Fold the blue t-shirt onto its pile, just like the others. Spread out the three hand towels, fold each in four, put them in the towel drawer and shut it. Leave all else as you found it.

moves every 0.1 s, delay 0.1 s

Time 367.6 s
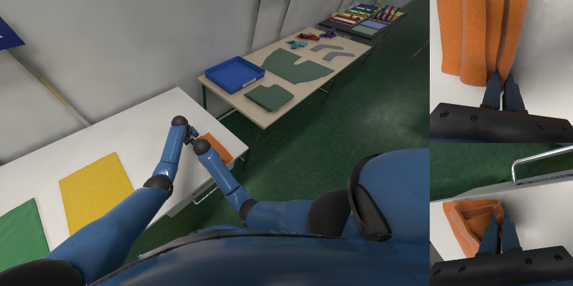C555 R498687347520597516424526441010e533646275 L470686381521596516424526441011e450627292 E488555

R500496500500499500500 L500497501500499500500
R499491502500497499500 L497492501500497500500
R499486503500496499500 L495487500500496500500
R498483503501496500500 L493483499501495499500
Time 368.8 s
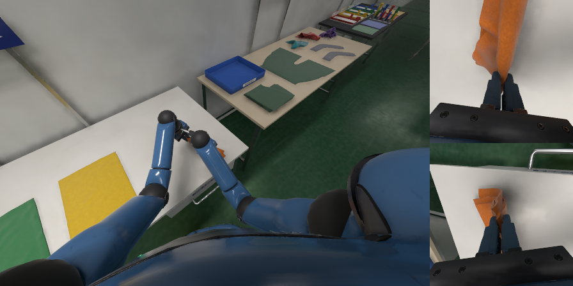C555 R495670352517595528443532425010e530645278 L460670378519595526443532424009e445633285 E488555

R492483514503483497500 L480484490503483498500
R491485514503483498500 L481485490504482499500
R490486514503483498500 L482486490504482499500
R489488513503483498500 L482488489503483499500
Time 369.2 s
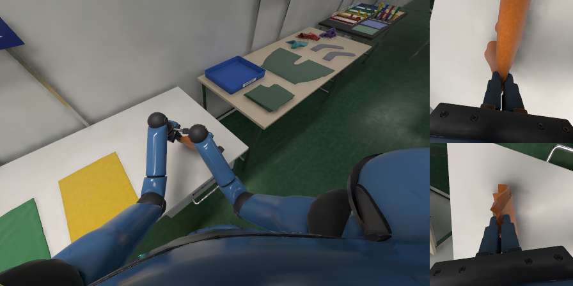C555 R491662359512592536469538413009e528643281 L450661373513592536469538413009e443637278 E488555

R488489514504482499500 L482489488503483500500
R487491514504482500500 L483491488503482500500
R485491514503483500500 L483492487503482500500
R484492513503483500500 L484492487503482500500
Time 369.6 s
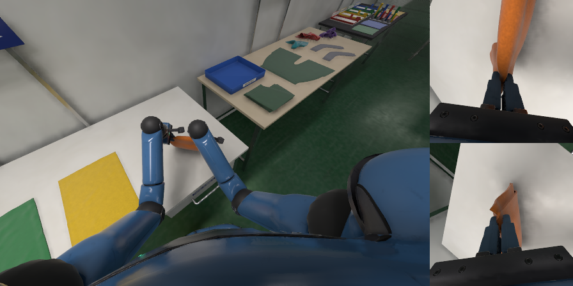C555 R486657365503590543493543410009e526642284 L442657368503590543493543410009e442640272 E488555

R483492513504482500500 L484493487503482500500
R482493513504482500500 L485493488503483501500
R481493513504482501500 L486493487503483501500
R480493513503483501500 L487493487503482501500
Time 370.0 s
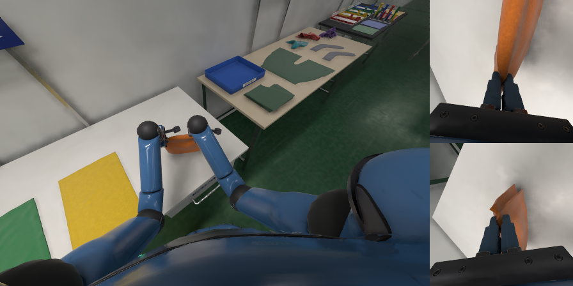C555 R478653371491588546517547413009e525640287 L435653363491588546517547413009e442643267 E488555

R479494512503483501500 L487494487503482501500
R479494511503483501500 L488494488503483502500
R480494511503483501500 L490494489502484502500
R481494510503485502500 L492495490502485501500
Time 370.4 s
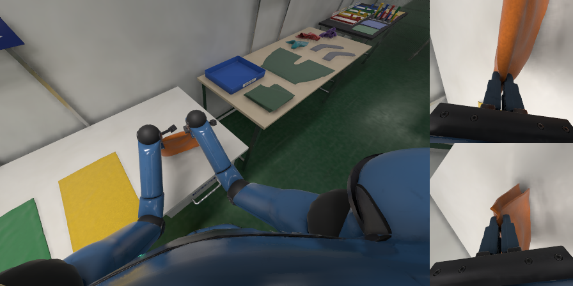C555 R469651377478586546538551423009e523637291 L429651357477586546538552423009e443644263 E488555

R484496507502488502500 L493496492502488501500
R489497505501492501500 L495497494501492501500
R493499503501495500500 L497498496501494501500
hold
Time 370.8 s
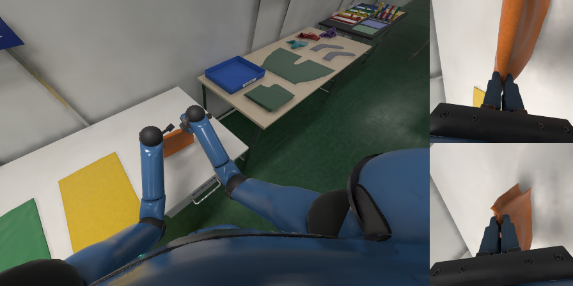C555 R462649380468584543550554432009e521635295 L426649354468584544550554432009e444645262 E488555

L499499499500499500500
hold
R500499500 L500500500
hold
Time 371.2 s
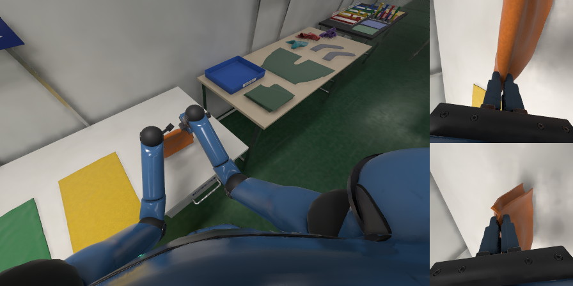C555 R461649380467584543551554433009e521634296 L426649353467584543551554434009e444645262 E488555

hold
hold
hold
hold
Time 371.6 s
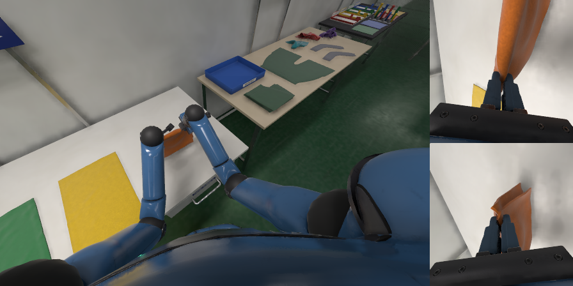C555 R461649380467584543551554433009e521634296 L426649353467584543551554434009e444645262 E488555

hold
hold
hold
hold
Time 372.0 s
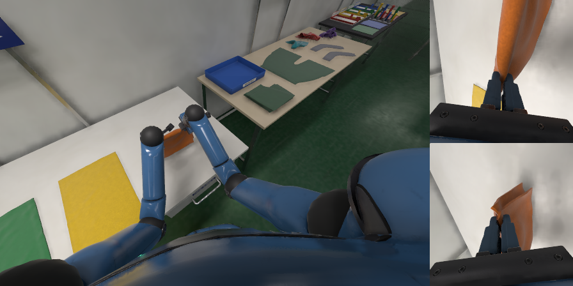C555 R461649380467584543551554433009e521634296 L426649353467584543551554434009e444645262 E488555

hold
hold
hold
hold
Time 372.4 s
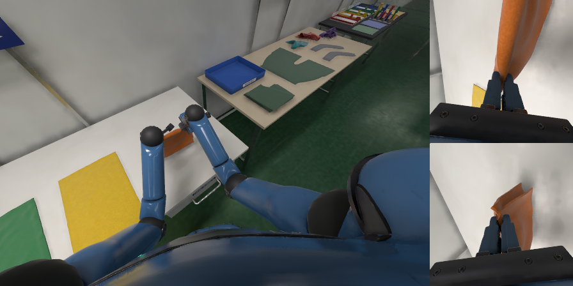C555 R461649380467584543551554433009e521634296 L426649353467584543551554434009e444645262 E488555

hold
hold
hold
hold
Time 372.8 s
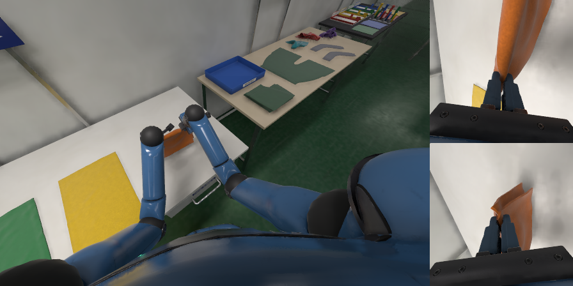C555 R461649380467584543551554433009e521634296 L426649353467584543551554434009e444645262 E488555

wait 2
R501503499 L500503498
R502507497 L501506496
R503510496 L502510495
R503512494 L502512494
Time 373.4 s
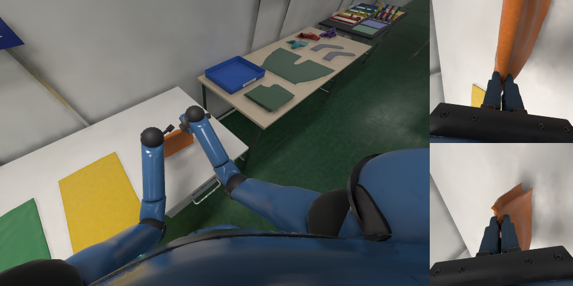C555 R461650380467584543551554433009e521635295 L426650353467584543551554433009e444645261 E488555

R505512492 L503512492
R506511491 L505511490
R508511489501499500500 L508511488
R510511487 L510511485501500501500
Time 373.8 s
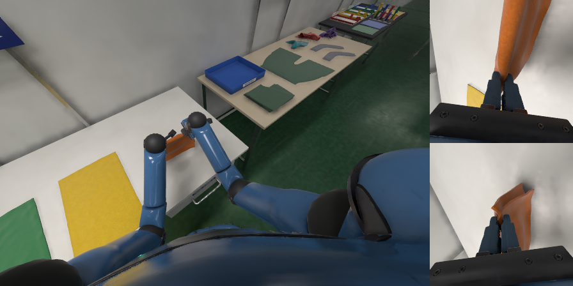C555 R463656377467584543551554433009e524638291 L428656350467584543551554434009e445647255 E488555

R511512485501500501500 L510512484
R511512484501500501500 L510512484
R511513484 L510513484501499501500
R511515485502500500500 L511515484
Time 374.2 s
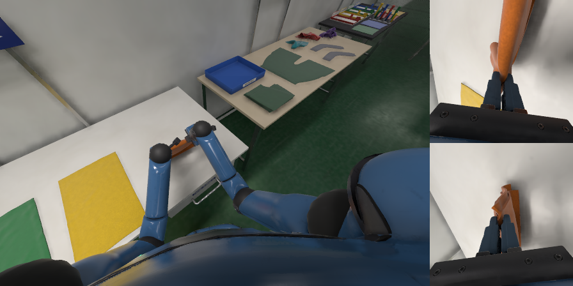C555 R467661370465583544550556434009e529642283 L432661343466583544551556434009e445649247 E488555

R512516484502500501500 L511516483502500501500
R512516483502500501500 L511516482502500501500
R513516482503500501500 L512516482502499501500
R513516482503499502500 L512516482502499502500
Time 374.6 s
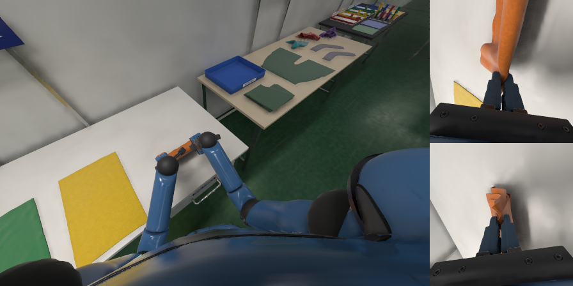C555 R472668363465582545550558435009e535646274 L437668336465581546550558435009e444650236 E488555

R512515483502499502500 L512516482502500502500
R512514484502500501500 L511515482502500501500
R511514484503500501500 L511514483502500501500
R511514484503500502500 L511514483503500502500
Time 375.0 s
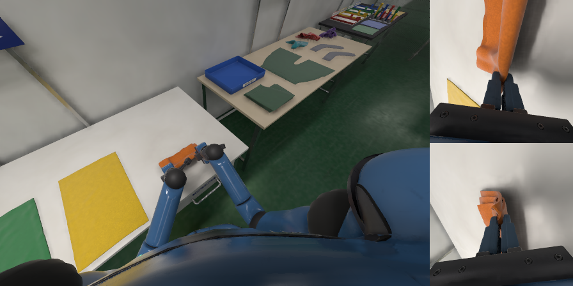C555 R477675355462579548548561437009e543649263 L442675328463579548548561437009e442650226 E488555

R511513484503500502500 L510514483503500502500
R511512484503500502500 L510512483502500502500
R511511485503500502500 L510510484502499502500
R511509486503500502500 L510510485502499502500
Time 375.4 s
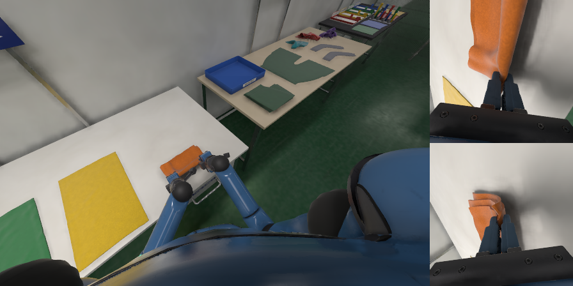C555 R481680349460577550547564439009e550650253 L446680322461576551547565439009e438649219 E488555

R511507486503500502500 L510509485502500502500
R510506486503500501500 L510507485502500502500
R509505488502500501500 L509505487502500501500
R507503491502500501500 L506503490501500501500
